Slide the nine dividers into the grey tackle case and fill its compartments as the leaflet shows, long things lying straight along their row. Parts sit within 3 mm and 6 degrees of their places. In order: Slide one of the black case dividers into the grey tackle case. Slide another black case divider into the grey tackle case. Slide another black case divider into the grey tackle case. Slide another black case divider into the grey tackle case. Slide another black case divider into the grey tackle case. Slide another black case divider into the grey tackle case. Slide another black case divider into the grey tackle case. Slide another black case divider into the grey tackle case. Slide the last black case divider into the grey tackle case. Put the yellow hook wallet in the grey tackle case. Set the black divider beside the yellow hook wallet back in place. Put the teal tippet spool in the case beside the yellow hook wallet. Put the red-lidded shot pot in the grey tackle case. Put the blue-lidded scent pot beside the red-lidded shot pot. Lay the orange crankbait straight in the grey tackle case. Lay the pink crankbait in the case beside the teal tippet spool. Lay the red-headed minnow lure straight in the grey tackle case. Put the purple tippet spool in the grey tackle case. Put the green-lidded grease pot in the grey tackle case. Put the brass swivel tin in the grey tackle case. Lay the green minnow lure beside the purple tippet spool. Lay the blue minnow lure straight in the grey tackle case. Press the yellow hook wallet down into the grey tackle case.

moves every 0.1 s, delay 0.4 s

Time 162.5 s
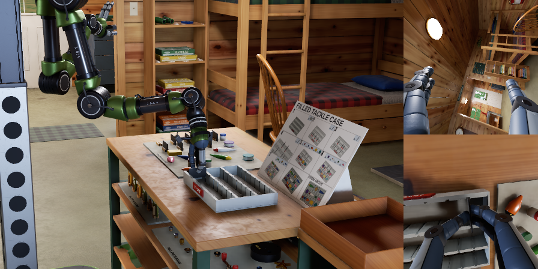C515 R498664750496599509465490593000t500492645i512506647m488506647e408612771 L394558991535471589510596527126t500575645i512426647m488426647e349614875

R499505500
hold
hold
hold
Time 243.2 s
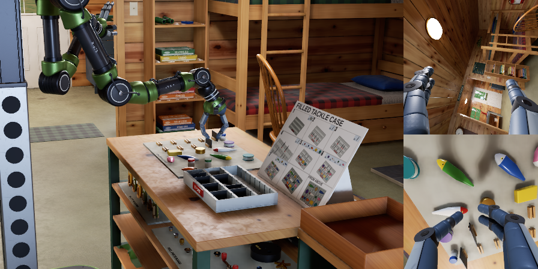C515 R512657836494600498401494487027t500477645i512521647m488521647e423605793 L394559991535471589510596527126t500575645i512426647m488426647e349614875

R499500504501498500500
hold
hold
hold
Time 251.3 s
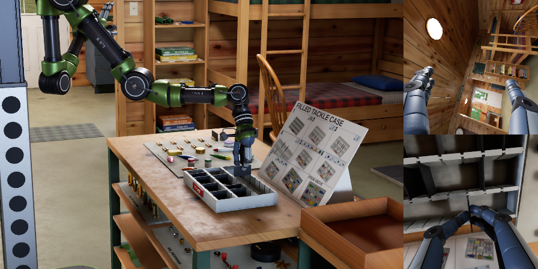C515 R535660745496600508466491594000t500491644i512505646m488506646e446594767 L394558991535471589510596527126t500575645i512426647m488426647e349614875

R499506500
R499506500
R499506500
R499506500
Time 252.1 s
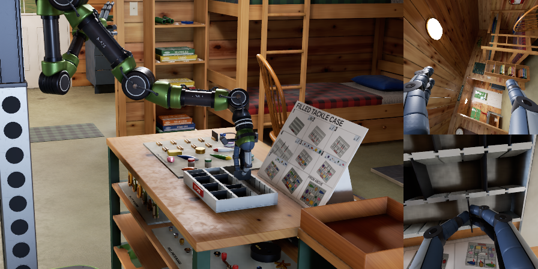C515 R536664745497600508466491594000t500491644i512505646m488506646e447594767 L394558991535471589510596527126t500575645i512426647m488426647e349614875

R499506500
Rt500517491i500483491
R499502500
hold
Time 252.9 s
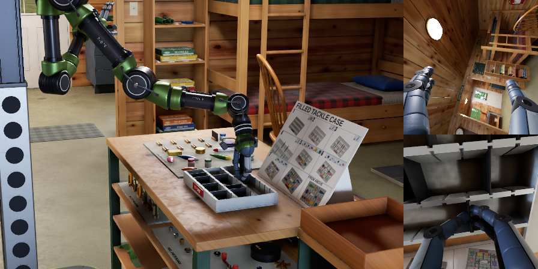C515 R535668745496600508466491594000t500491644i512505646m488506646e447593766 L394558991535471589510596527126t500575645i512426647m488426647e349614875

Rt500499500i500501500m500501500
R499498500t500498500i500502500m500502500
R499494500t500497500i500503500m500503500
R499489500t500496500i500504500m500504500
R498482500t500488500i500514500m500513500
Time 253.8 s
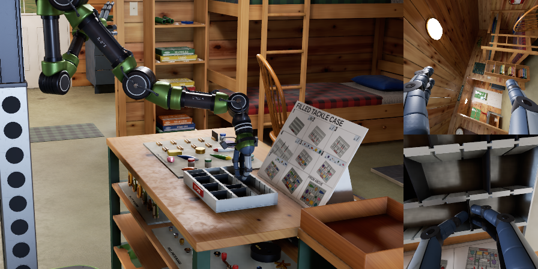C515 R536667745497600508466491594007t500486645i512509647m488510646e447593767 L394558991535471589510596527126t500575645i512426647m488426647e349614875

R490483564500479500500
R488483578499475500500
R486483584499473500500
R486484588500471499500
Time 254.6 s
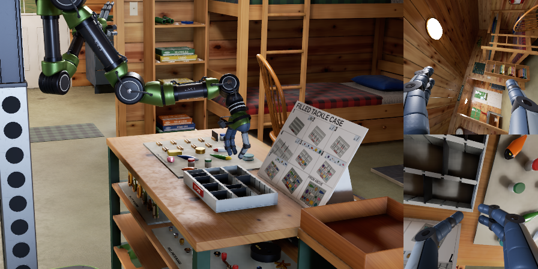C515 R531655774495600505438493578026t500478645i512521647m488521646e438600776 L394558991535471589510596527126t500575645i512426647m488426647e349614875

R486490588501471499500
R486492588501471499500
R485493587500471499500
R486495588501471500500
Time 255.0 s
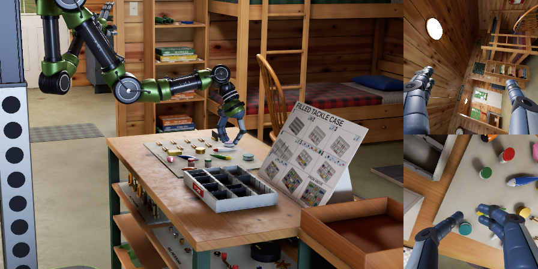C515 R527651803494600503416493554026t500478645i512521647m488521646e434602785 L394558991535471589510596527126t500575645i512426647m488426647e349614875

R485497587501471500500
R486497588501471500500
R486499587501471499500
R486499585501472499500
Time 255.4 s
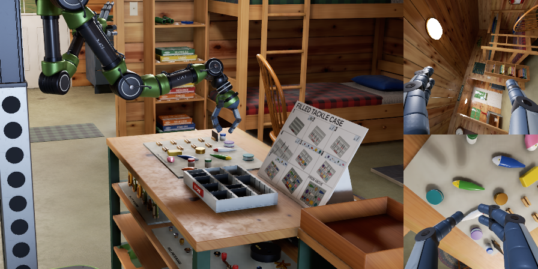C515 R523649831494600501403494524026t500478645i512521647m488521646e433600794 L394559991535471589510596527126t500575645i512426647m488426647e349614875

R487501580501473499500
R488502568501477499500
R491504552501482499500
R494503531
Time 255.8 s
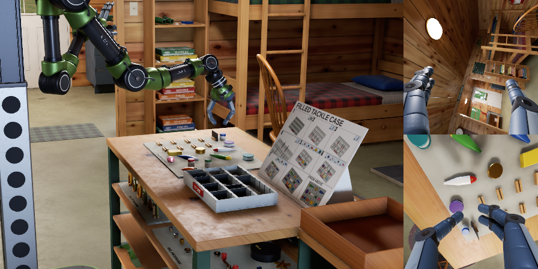C515 R519648860494600498401494491026t500478645i512521647m488521646e435595806 L394559991535471589510596527126t500575645i512426647m488426647e349614875

R497501514501495500500
hold
hold
R500499499501500500500
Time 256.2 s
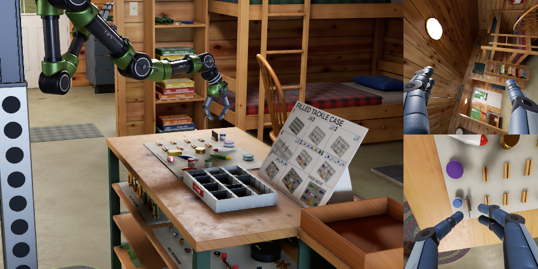C515 R516649881495600497406495467026t500478645i512521647m488521646e438586818 L394559992535471589510596527126t500575645i512426647m488426647e349614875

hold
hold
R499502498 L499501499
R499508498e501509500 L499508498e500509501
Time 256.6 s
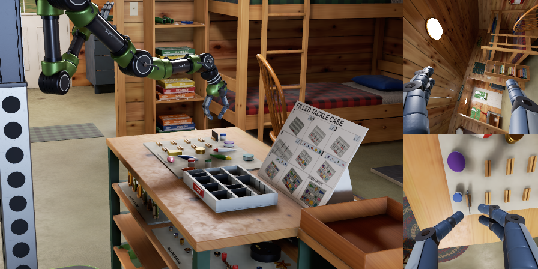C515 R515650884495600497407495464026t500478645i512521647m488521646e439584820 L394559991535471589510596527126t500575645i512426647m488426647e349614875

R499518498e501518500 L499517498e500518501
R499525498e501525501 L499525498e500526501
R499528499e501527501 L500527499e500528501
R500524499e501526501 L500524499e501527502
R499516499e501519501 L499517498e501520502
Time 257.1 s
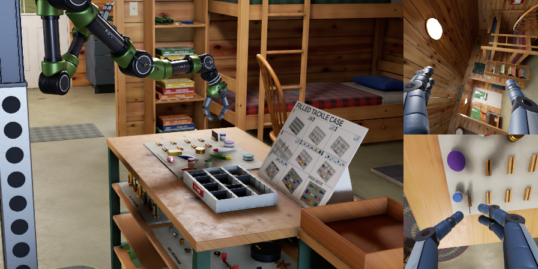C515 R515651884495600498407495464026t500478645i512521647m488521646e439585820 L394560992535471589511596527126t500575645i512426647m488426647e349614875

hold
hold
L499499498
hold
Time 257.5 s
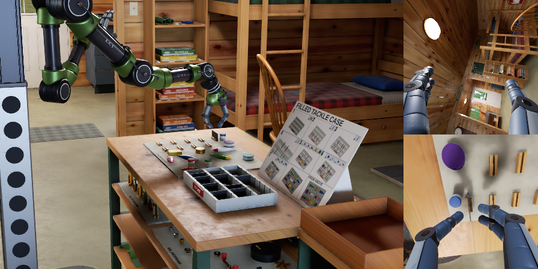C515 R515660884495600498407495464026t500478645i512521647m488521646e438593820 L394569992535471589510596527126t500575645i512426647m488426647e349622875

hold
hold
hold
hold
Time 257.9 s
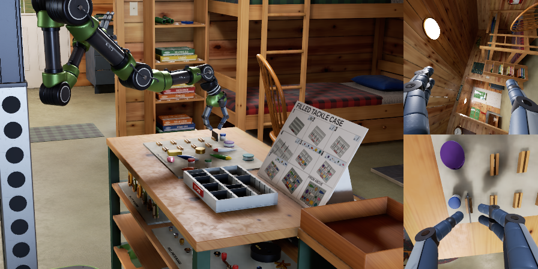C515 R515661884495600498407495464026t500478645i512521647m488521646e438596820 L394570991535471589510596527126t500575645i512426647m488426647e349625875

hold
hold
R500499498
R500499497
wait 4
R499506499t500505500i500495500m500496500
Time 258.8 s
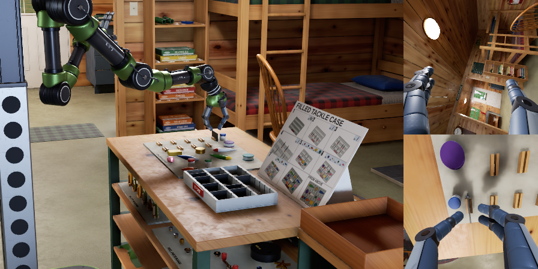C515 R515661884495600498407495464026t500478645i512521647m488521646e438596820 L394570991535471589510596527126t500575645i512426647m488426647e349625875

R500513500
R500518500t500505500i500495500m500496500
R500518501t500505500i500494500m500495500
R499514500t500505500i500495500
R499509500t500505500i500494500m500495500
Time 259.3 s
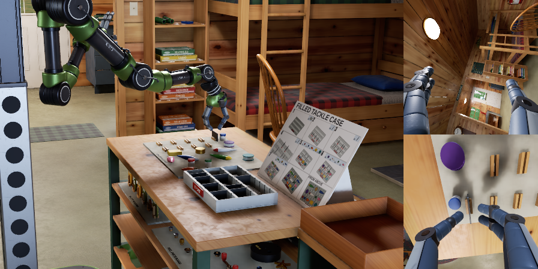C515 R515661883495600498407495464026t500478645i512521647m488521646e438596819 L394570991535471589510596527126t500575645i512426647m488426647e349625875

Rt500505500i500494500m500495500
Rt500505500i500494500m500495500
Rt500505500i500494500m500495500
Rt500505500i500495500m500495500
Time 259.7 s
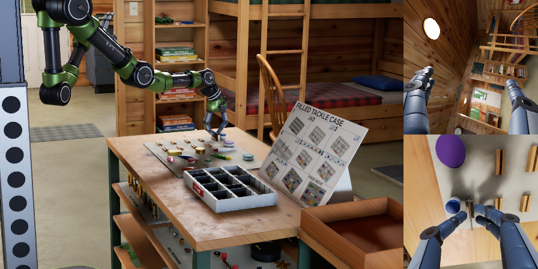C515 R516667884495600498407494464012t500486645i512514647m488515646e440595821 L394570991535471589510596527126t500575645i512426647m488426647e349625875

R500496498t500500499i500499499m500495500
R499493498t500505497i500495497m500497498
R499488498t500513493i500489494m500492495
R499483498t500521489i500484492m500487493
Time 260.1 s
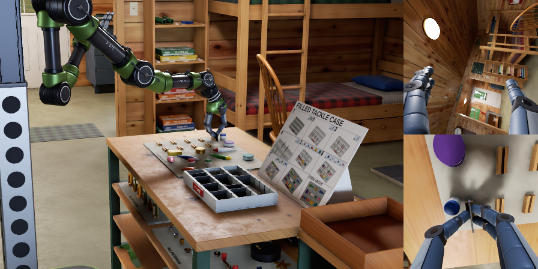C515 R516668884495600498407495464002t500490646i512509647m488510647e440594821 L394570991535471589510596527126t500575645i512426647m488426647e349625875

R499478499t500521489i500483492m500485493
R499475497
R501477487500503500500
R504482473500507500500
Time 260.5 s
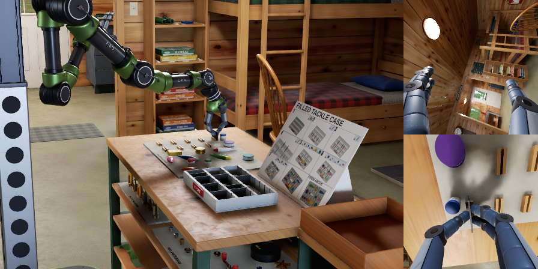C515 R516667884495600498407495464000t500492645i512507647m488508646e439595820 L394570991535471589510596527126t500575645i512426647m488426647e349625875

R508487454500513500500
R510490438500517500500
R512491426500521500500
R513491420500523500500
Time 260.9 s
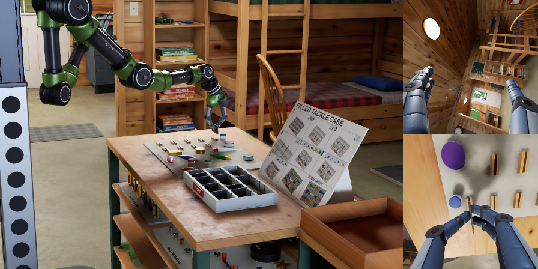C515 R516660883495600498407495465000t500493645i512507646m488508646e438597819 L394570991535471589510596527126t500575645i512426647m488426647e349625875

R514492417500524500500
R514493416500524501500
R514494416500524501500
R514494416499524501500
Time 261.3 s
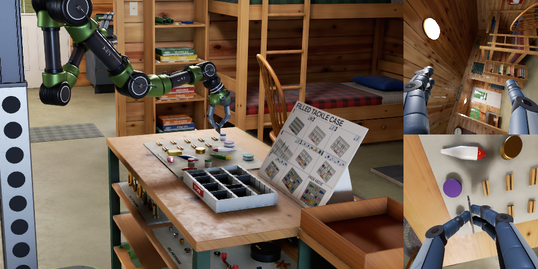C515 R519656867495600499402495481000t500493645i512507646m488508646e436604810 L394570991535471589510596527126t500575645i512426647m488426647e349625875

R513495416499524500500 L499499499
R513496416499523500500
R513497416499523500500
R513498417500524500500
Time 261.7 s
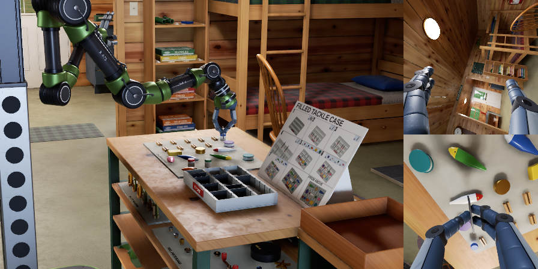C515 R523654840495600501400495507000t500493645i512507646m488508646e434610799 L394570991535471589510596527126t500575645i512426647m488426647e349625875

R514500417499524500500
R514501417500524500500
R514501417499524500500
R513502416499524500500
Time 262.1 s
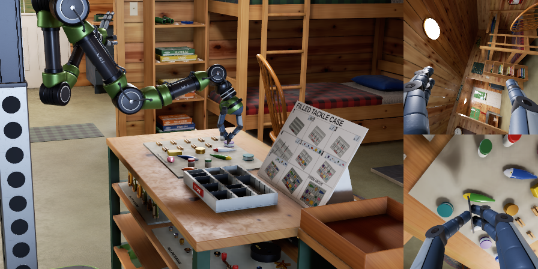C515 R528652813495600502406495533000t500493645i512507646m488508646e434612789 L394570991535471589510596527126t500575645i512426647m488426647e349625875

R513503416499524500500
R513504416499523500500
R514504417500524500500
R513506418500524500500
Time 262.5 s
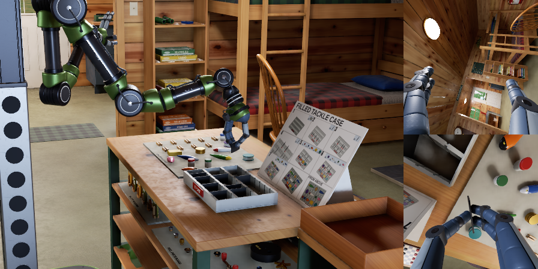C515 R533653787496600504418494557000t500493645i512507647m488508646e437612781 L394570991535471589510596527126t500575645i512426647m488426647e349625875

R513506419500523499500
R512506423499522499500t500519490m500484492
R510506435499518500500
R507506450499514500500
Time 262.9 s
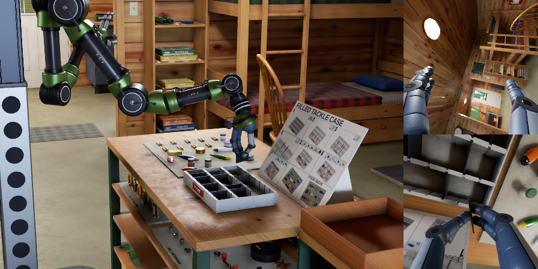C515 R537654760496600505436494576000t500493645i512507647m488508646e442609772 L394570991535471589510596527126t500575645i512426647m488426647e349625875

R503504469499509500500
R501502485
hold
hold
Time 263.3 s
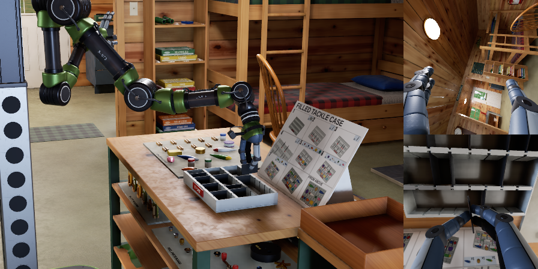C515 R542657735498600506457494590000t500493645i512507647m488508646e450602762 L394570991535471589510596527126t500575645i512426647m488426647e349625875

hold
hold
hold
hold
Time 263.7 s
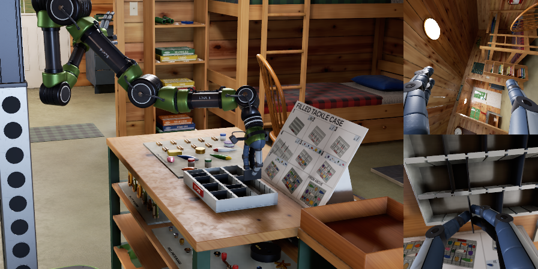C515 R543658727498600505464494593000t500493645i512507647m488508646e453599759 L394570991535471589510596527126t500575645i512426647m488426647e349625875

R499499502
hold
hold
hold
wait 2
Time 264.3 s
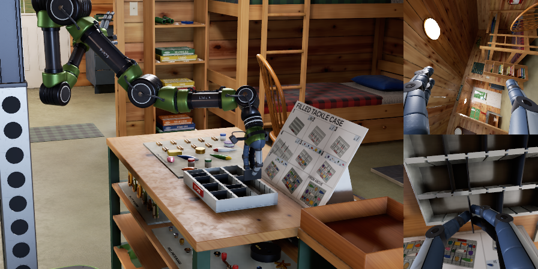C515 R543658727498600505464495593000t500493645i512507647m488508646e453599759 L394570991535471589510596527126t500575645i512426647m488426647e349625875

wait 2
R498500500501501500500
R497502500504503501500
R496504500505504501500
R497505500
R498505500
R499504500501500500500
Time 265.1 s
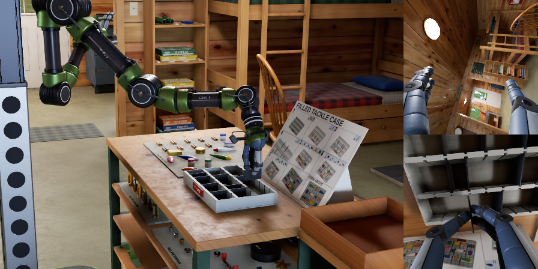C515 R543658727498600505464494593000t500493645i512507647m488508646e453599759 L394570991535471589510596527126t500575645i512426647m488426647e349625875

R499503500
R499503500
R499504500
R499505500
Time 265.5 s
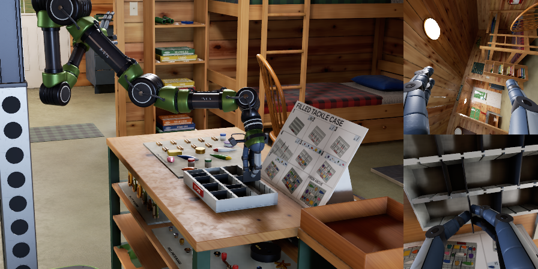C515 R542660728497600510467490594000t500493645i512507647m488508646e454598758 L394570991535471589510596527126t500575645i512426647m488426647e349625875

R499505500
R499505500
R499505500
R498506500
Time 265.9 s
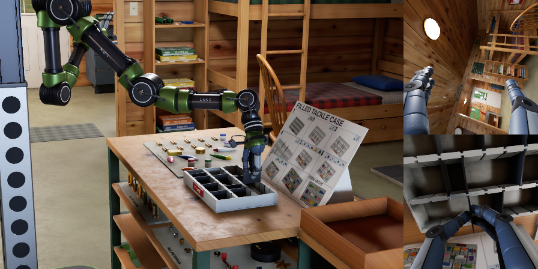C515 R542661727497599510467489594000t500493645i512507647m488508646e454597758 L394570991535471589510596527126t500575645i512426647m488426647e349625875

R498506500
R499506500
R499506500
R499506500
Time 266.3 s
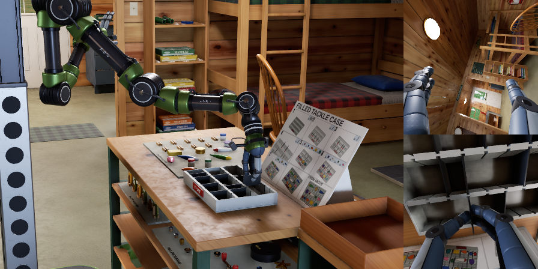C515 R542663727497599510467489594000t500493645i512507647m488508646e454597758 L394570991535471589510596527126t500575645i512426647m488426647e349625875

R499506500t500518491m500483492
R499506500
R499506500
R499506500
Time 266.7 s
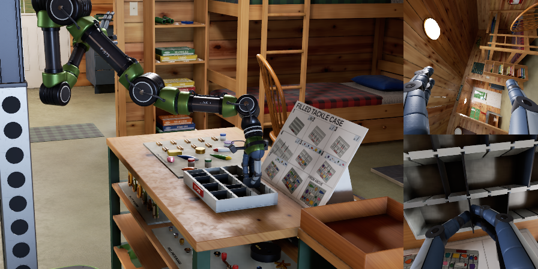C515 R542666727497599510467489594000t500493645i512507647m488508646e454597758 L394570991535471589510596527126t500575645i512426647m488426647e349625875

R499504500
hold
hold
hold
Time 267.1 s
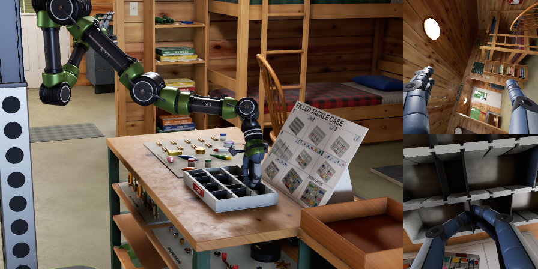C515 R542668727497599510467489594000t500493645i512507647m488507646e455597758 L394570991535471589510596527126t500575645i512426647m488426647e349625875

R499500500t500514493i500487494m500487494
Rt500505498i500495498m500496498
Rt500499500i500501500m500501500
R499498500t500498500i500502500m500502500
R499496500t500497500i500503500m500503500
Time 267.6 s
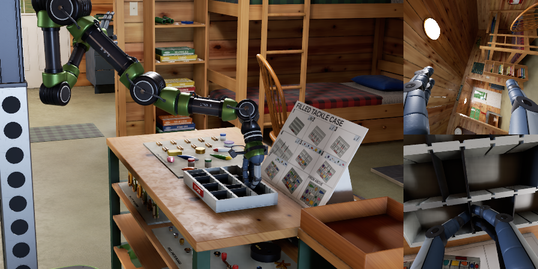C515 R542669727497599510467490594000t500493645i512507647m488507646e455596758 L394570991535471589510596527126t500575645i512426647m488426647e349625875

R499493500t500496500i500504500m500504500
R499489501t500488500i500512500m500512500
R498485501m500510500
R498481501
R498478500
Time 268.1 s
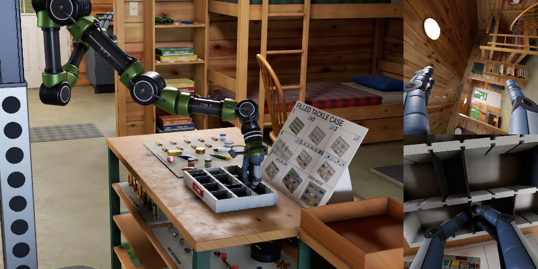C515 R542669727497599510467490594002t500490645i512509647m488510646e455596758 L394570991535471589510596527126t500575645i512426647m488426647e349625875

R498483500
hold
R499496500
Rt500499500
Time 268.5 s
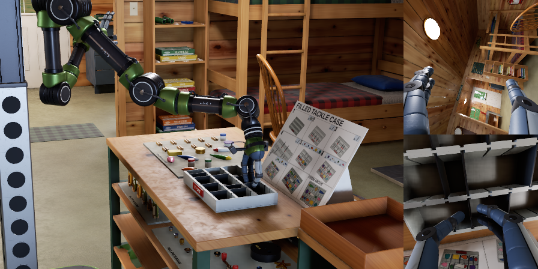C515 R542665727497599510467490594024t500479645i512520647m488520646e454597758 L394570991535471589510596527126t500575645i512426647m488426647e349625875

hold
hold
Rt500490501i500509500m500489498
Rm500486495
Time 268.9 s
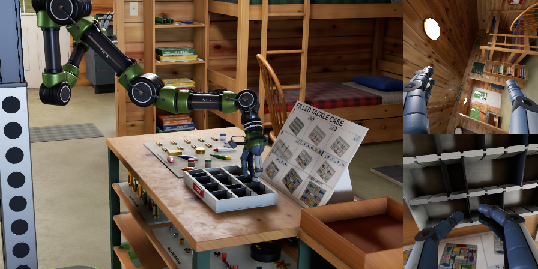C515 R542661727497599510467490594026t500478645i512521647m488521646e454598758 L394570991535471589510596527126t500575645i512426647m488426647e349625875

Rt500492500i500508500m500486495
Rm500486494
Rm500487493
Rm500487493
